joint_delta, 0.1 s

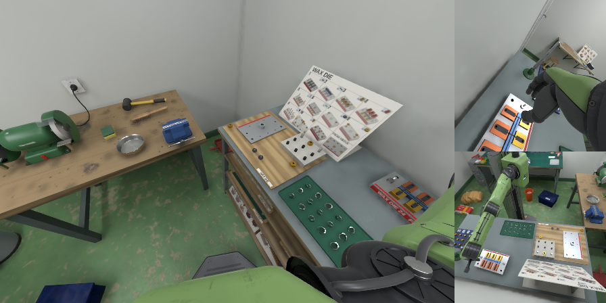R joints 52 73 27 -108 94, 191 -789 177, 1 2 -100, -96 -27 -1, 40, tips 15 19 124, 24 74 126, 6 74 126, -10 40 66. Torso joints 686. Base. Camera 125 -12 586, 63 -10 -77, -15 -99 0

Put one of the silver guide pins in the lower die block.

R483478545488467501t500500500i500500500m500500500r500500500 B500500500
